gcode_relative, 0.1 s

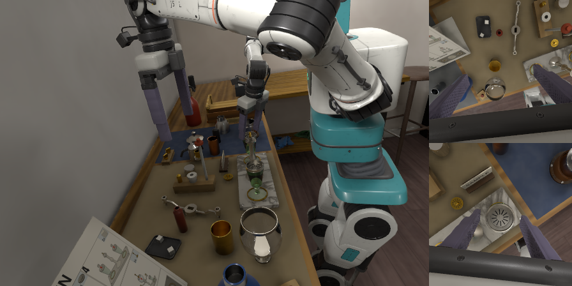R 364 -56 976, 22 -13 -97, -51 -86 0, 78. L 456 334 1208, 0 0 -100, 0 -100 0, 128. Base. Camera 189 827 1430, 31 -83 -47, -95 -26 -16

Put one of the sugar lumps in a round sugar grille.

T1 G91 G1 X7.4 Y-4.5 Z7.0 A1.6 B2.3 C0.1 S78.4
